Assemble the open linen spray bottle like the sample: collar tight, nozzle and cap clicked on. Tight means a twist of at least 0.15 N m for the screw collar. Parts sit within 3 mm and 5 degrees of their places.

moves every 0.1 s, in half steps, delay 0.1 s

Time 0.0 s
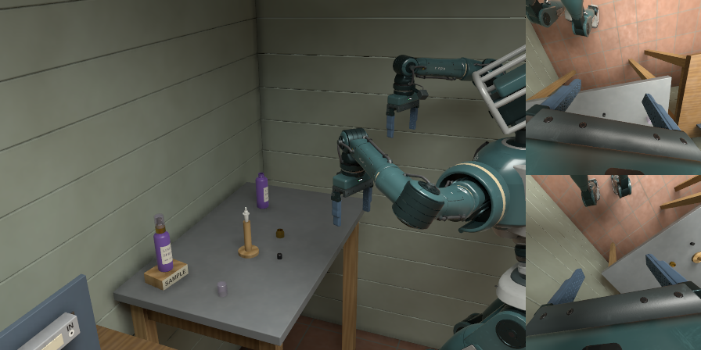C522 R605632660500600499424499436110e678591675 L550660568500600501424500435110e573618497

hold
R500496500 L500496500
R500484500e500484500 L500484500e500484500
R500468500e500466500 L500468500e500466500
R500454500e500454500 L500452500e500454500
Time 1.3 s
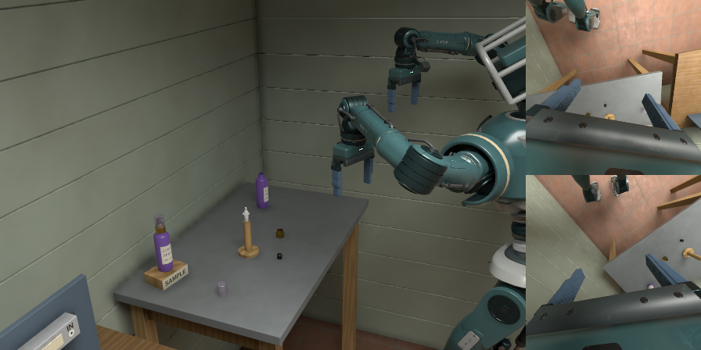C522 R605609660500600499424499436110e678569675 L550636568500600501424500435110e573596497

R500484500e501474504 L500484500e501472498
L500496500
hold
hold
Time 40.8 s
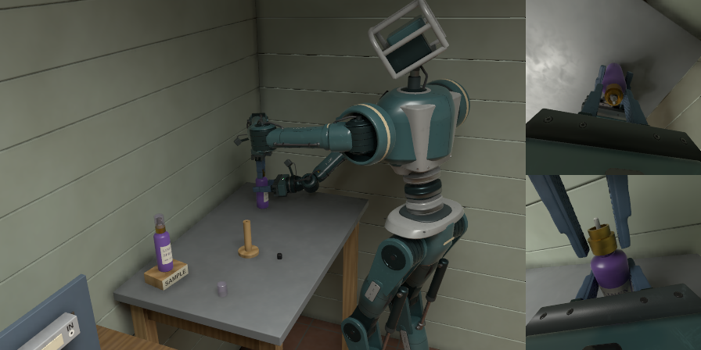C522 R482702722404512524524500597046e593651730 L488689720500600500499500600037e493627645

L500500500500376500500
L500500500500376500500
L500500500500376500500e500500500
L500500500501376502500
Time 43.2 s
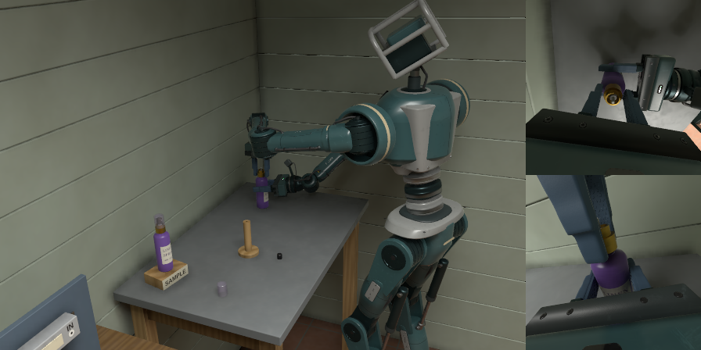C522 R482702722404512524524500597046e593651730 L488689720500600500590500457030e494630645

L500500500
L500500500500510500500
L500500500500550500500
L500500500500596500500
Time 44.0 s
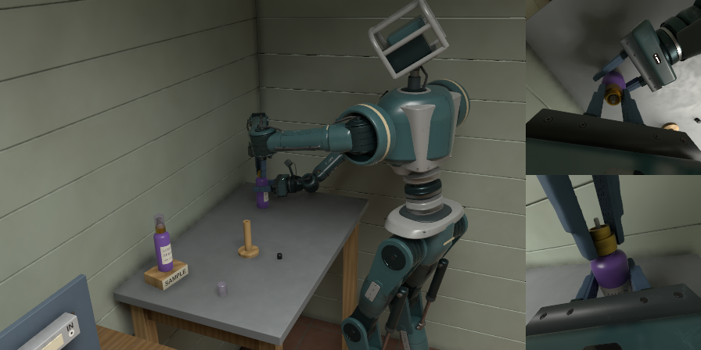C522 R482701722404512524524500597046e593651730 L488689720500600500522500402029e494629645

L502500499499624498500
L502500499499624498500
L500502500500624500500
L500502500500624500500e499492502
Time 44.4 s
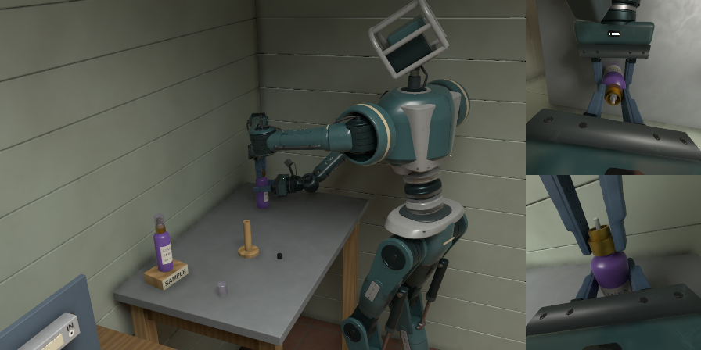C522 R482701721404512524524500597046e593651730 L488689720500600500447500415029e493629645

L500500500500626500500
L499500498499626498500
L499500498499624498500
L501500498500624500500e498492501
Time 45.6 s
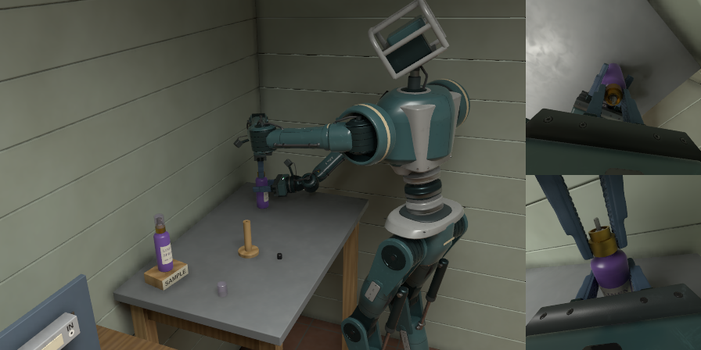C522 R482701721404512524524500597046e593651730 L488689720500600501521499598029e493627645

L500500500498596499500
L499500498498584499500
L501500498500570500500
L499500498500554500500
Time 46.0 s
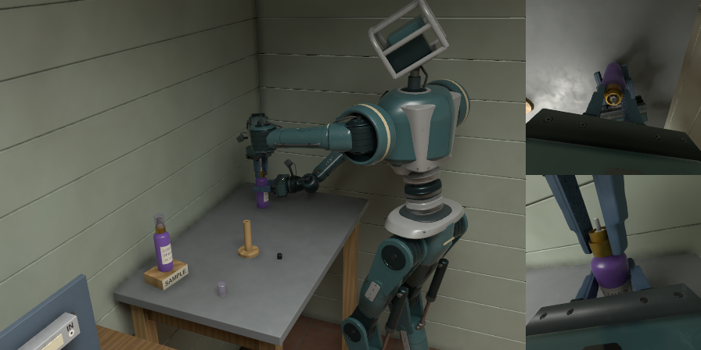C522 R482702722404512525525500597046e593651729 L488689720501600500576500565030e493627645

L500500500500532500500e499494498
hold
hold
hold
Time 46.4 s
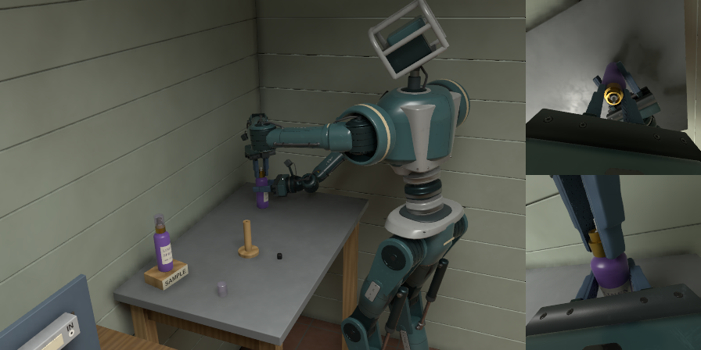C522 R482702722404512525525500597046e593651729 L488689720500600500587500549029e493626645

L500500500500502500511
hold
hold
hold
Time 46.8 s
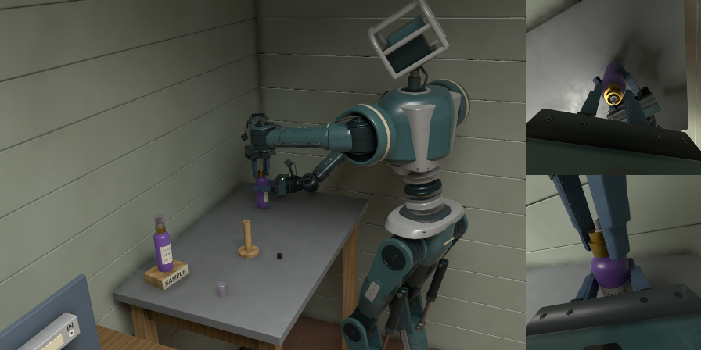C522 R482701722404512524524500597046e593651730 L488689720500600500587500549040e493626645

L500486500500500500494
L500460500
L500440492
L504436476
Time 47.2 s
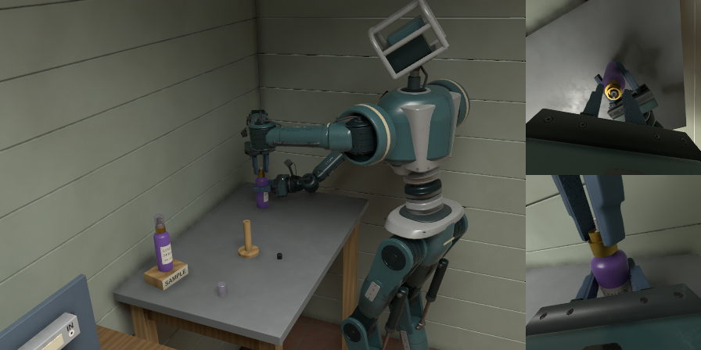C522 R482702722404512524524500597046e593651730 L488684720500600500587500549034e493624645

L507454446
L510480410e471486413
L513506386e472498387
L517522379500498500500e481506381
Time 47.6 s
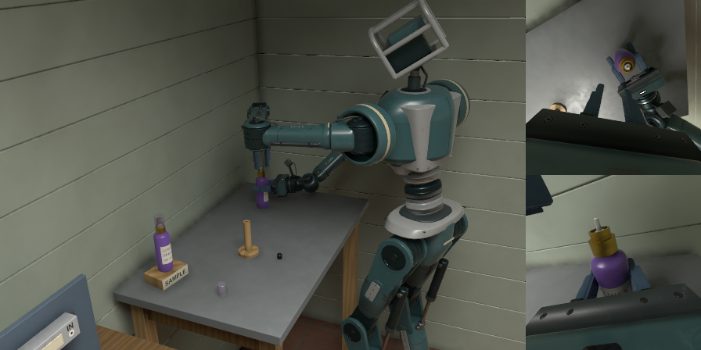C522 R482701722404512524524500597046e593651730 L489676706500600500587500549034e489620634

L517532379e490508384
L516536381
L516540381
L517542383
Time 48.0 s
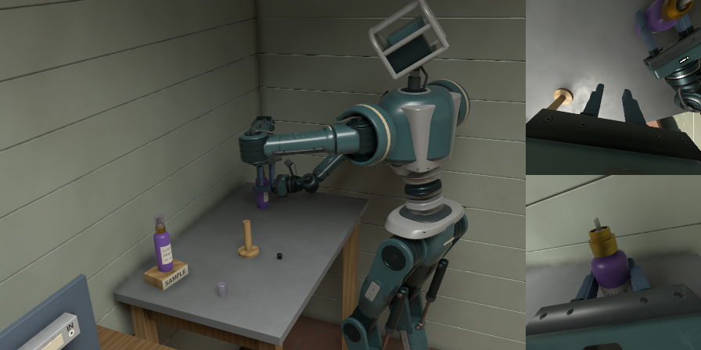C522 R482702722404512524524500597046e593651730 L493683681499600501587500549034e486621609

L517546383
L515546385
L516548387
L516550387499498498500
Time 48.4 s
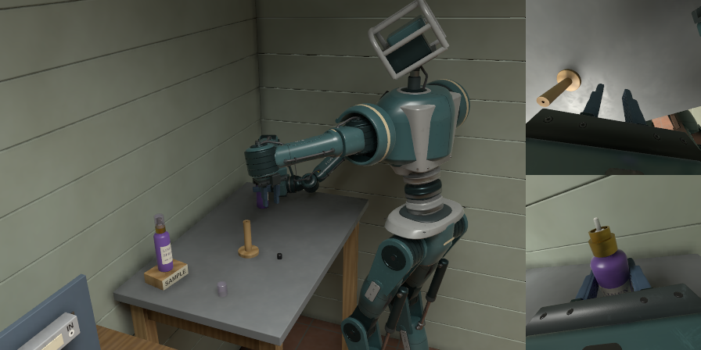C522 R482701722404512524524500597046e593651730 L496692657499600501587501549034e491623585

L514552390
L515554392
L515556398500500500500
L512558409
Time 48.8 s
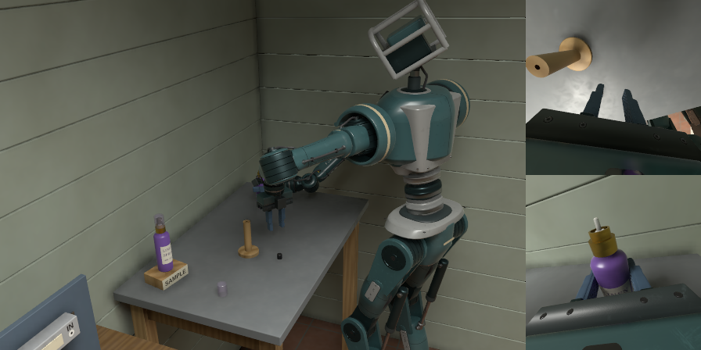C522 R482701722404512524524500597046e593651730 L499704633500600500586500550034e502620566

L508554433
L504546463
L502530485
L501514496
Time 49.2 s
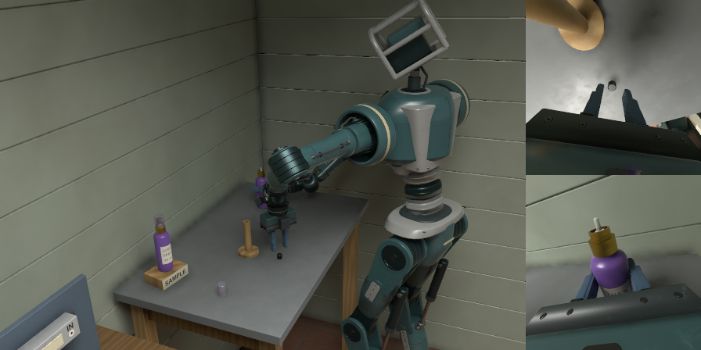C522 R482702722404512524524500597046e593651730 L500715621499600500587500550034e508617559

hold
hold
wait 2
L500514500
L499528498502500499500
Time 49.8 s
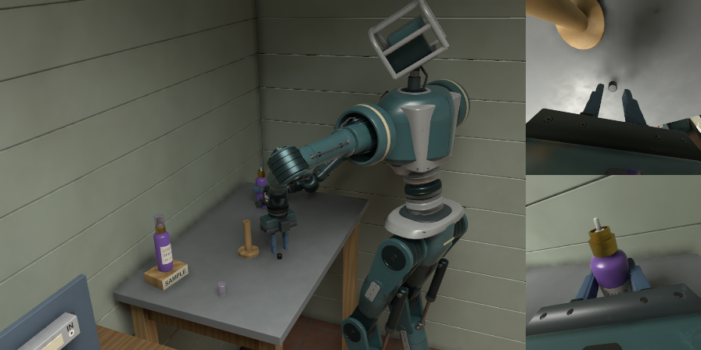C522 R482701722404512524524500597046e593651730 L500715621499600500587501550034e507618560

L499530498
L498522499
L499514498
L500508500
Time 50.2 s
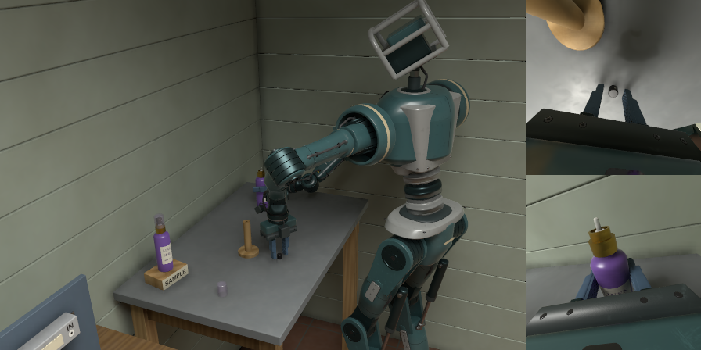C522 R482701722404512524524500597046e593651730 L500721621500600501587500550034e506619562

L501504502
hold
hold
L500500500500498500474
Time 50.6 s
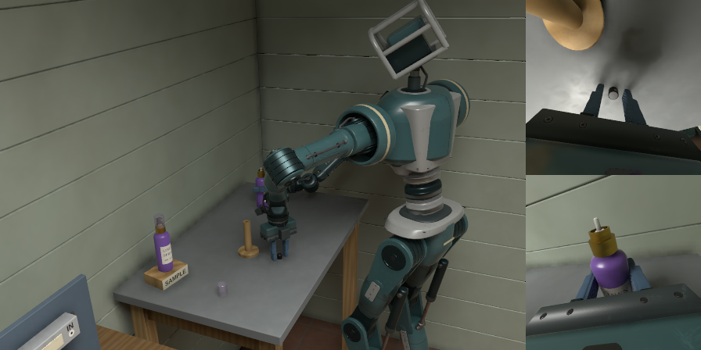C522 R482701722404512524524500597046e593651730 L500722621500600501587500550034e505619562

hold
hold
hold
hold
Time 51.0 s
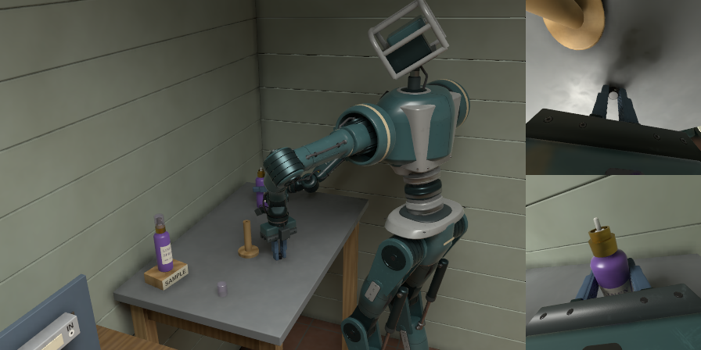C522 R482701722404512524524500597046e593651730 L500722621500600501586500551016e505619562

hold
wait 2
L498480507
L497460520
L495446547
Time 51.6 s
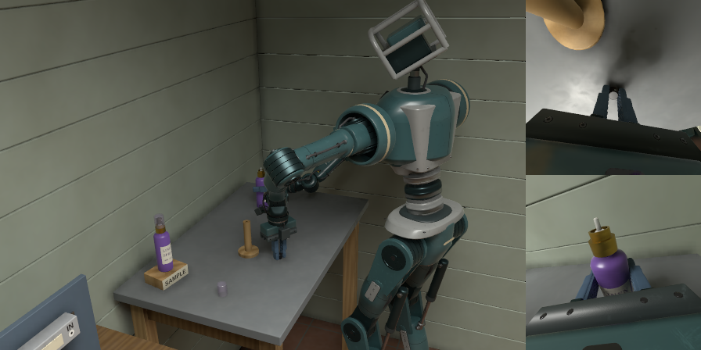C522 R482702722404512524524500597046e593651730 L500720621500600501586500551016e506619562

L490442574
L487442593498502501500
L487444599
L487448601e451514576
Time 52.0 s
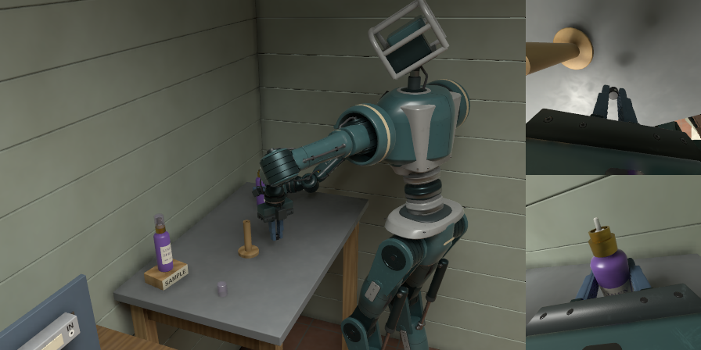C522 R482702722404512524524500597046e593651730 L498707638500600500587500550016e499622570

L486450604e453506584
L484450604e457502591
L486452604
L486452606
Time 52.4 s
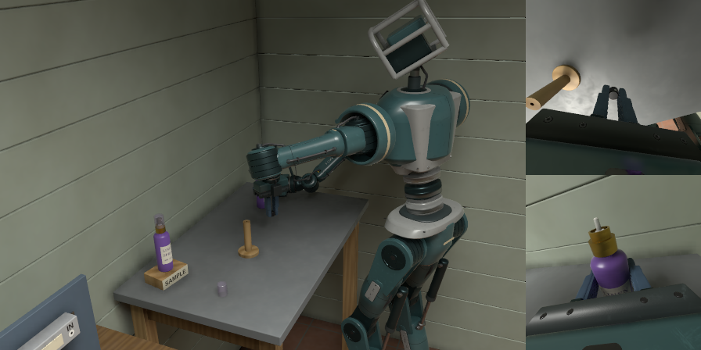C522 R482702722404512524524500597046e593651730 L495696660500600500586500550016e490623589

L486454606
L485456608
L485458608
L485458608
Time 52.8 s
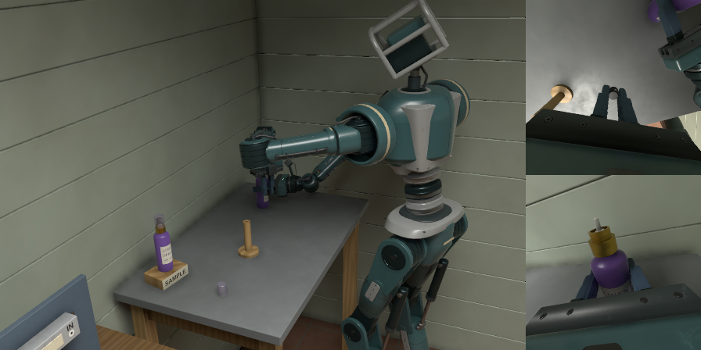C522 R482702722404512524524500597046e593651730 L492686682500600500586499550016e486623610

L485460608e504482607
L486462610501500502500
L485466608
L488476597
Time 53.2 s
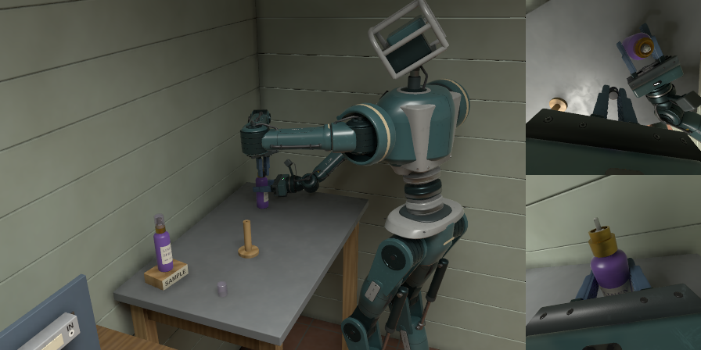C522 R482702722404512524524500597046e593651730 L490678705500600500586500550016e488620633

L490486582
L492506552
L494520524
L497518505
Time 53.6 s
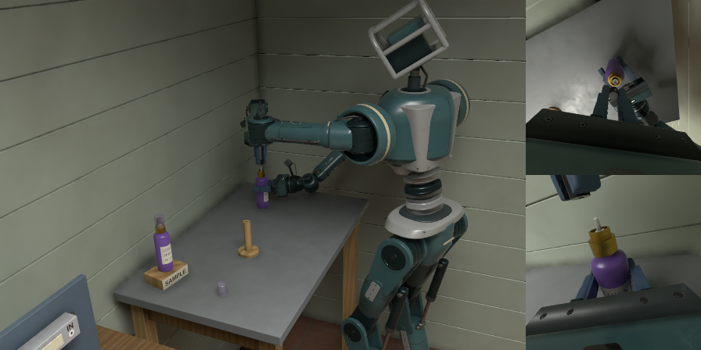C522 R482701722404512524524500597046e593651730 L488676719500600500586500550016e492620644

hold
L500502500
hold
hold
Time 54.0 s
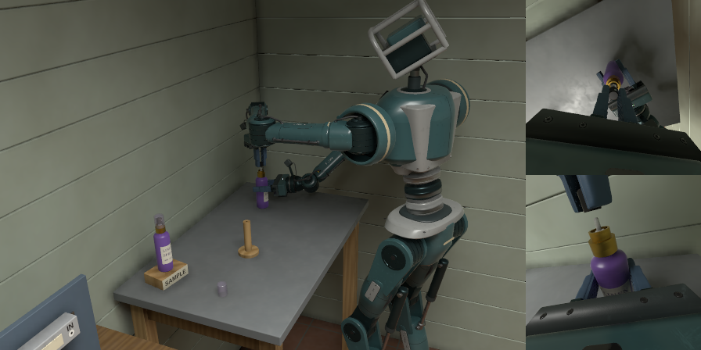C522 R482701722404512524524500597046e593651730 L488678720500600501586500550016e493621645

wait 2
L502502499
L502504501
L500506500
L500506500
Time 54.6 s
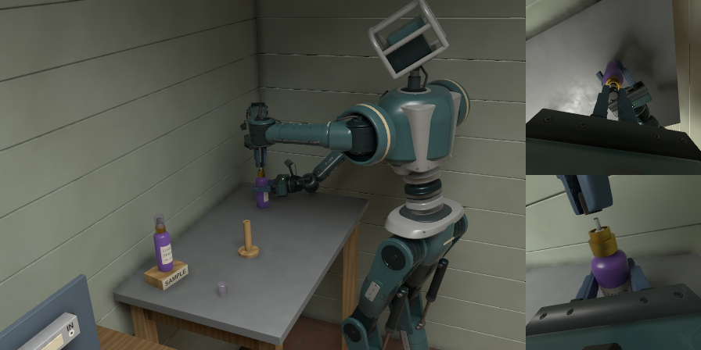C522 R482701722404512524524500597046e593651730 L488679720500600501586500550016e493621645

L500506500
L500506500
L500508500
L500508500
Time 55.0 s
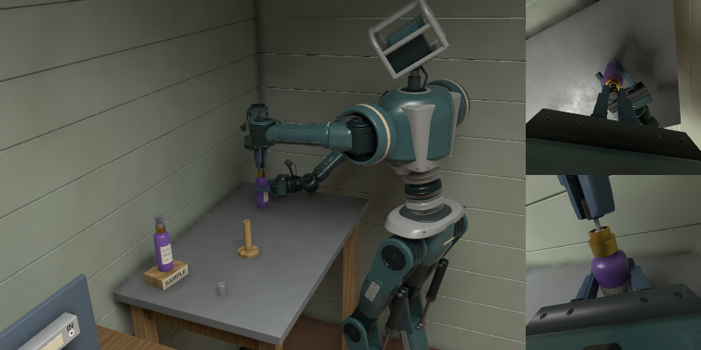C522 R482702722404512524524500597046e593651730 L488680720500600501586500550016e493622645

L500510500
hold
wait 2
L499516498
L499522498
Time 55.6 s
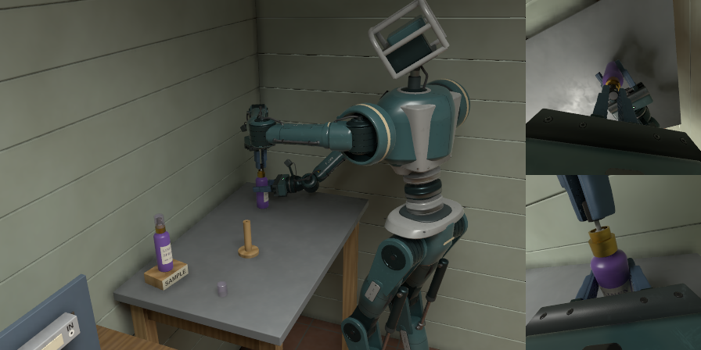C522 R482702722404513524524501597046e593651730 L488680720500600501586500550016e493622645

L499528498
L500532500
L500534500
L499534498
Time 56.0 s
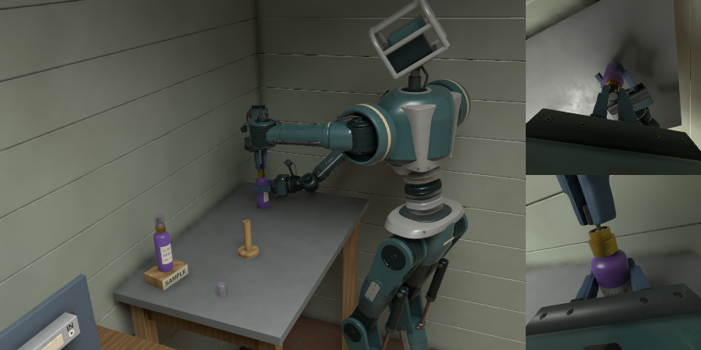C522 R482702722404513524524501597046e593651729 L488682720500600501586500550016e493623645

L501530498
hold
hold
L499516498
L499506498e500496500
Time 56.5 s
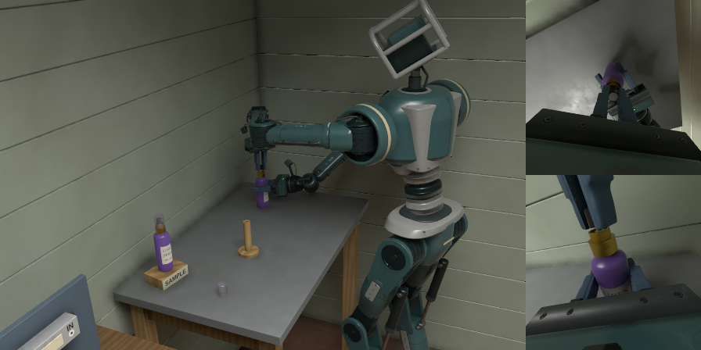C522 R482702722404513524524501597046e593651729 L488682720499600501586500550016e493623645

L499500498e500492500
L502496499
L502494499
L500494500
